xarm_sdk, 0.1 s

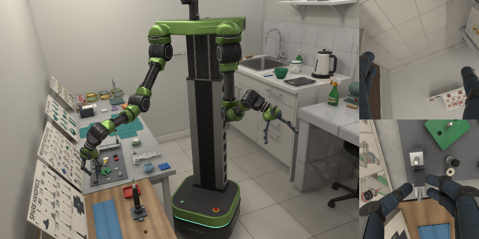R 757 -323 872, 0 0 -100, -66 75 0, 20, tips 0 -19 146, 12 19 147, -12 19 147. L 389 562 1030, 41 46 -79, -38 87 31, 126, tips 0 75 145, 12 -74 147, -12 -74 147. Base. Camera 1716 695 1705, -82 -41 -40, -42 90 -8
right.set_servo_cartesian([756.5, -322.9, 872.4, -179.9, -0.2, -138.9])
right.set_gripper_position(135)
right.move_thumb(0.0, -18.6, 145.9)
right.move_index(11.5, 18.5, 146.8)
right.move_middle(-11.5, 18.5, 146.8)
left.set_servo_cartesian([388.7, 561.8, 1029.9, 158.8, 32.1, -167.9])
left.set_gripper_position(850)
left.move_thumb(0.0, 75.2, 145.4)
left.move_index(11.5, -74.0, 146.6)
left.move_middle(-11.5, -74.0, 146.6)
base.move(0.0, 0.0, 0.0)

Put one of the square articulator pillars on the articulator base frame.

right.set_servo_cartesian([756.5, -322.9, 872.5, -179.9, -0.2, -138.9])
right.set_gripper_position(75)
right.move_thumb(0.0, -12.6, 145.9)
right.move_index(11.5, 13.6, 146.7)
right.move_middle(-11.5, 13.6, 146.7)
left.set_servo_cartesian([388.8, 561.7, 1029.9, 158.8, 32.2, -167.9])
left.move_index(11.5, -74.1, 146.5)
left.move_middle(-11.5, -74.1, 146.5)
base.move(-0.2, 0.1, 0.0)
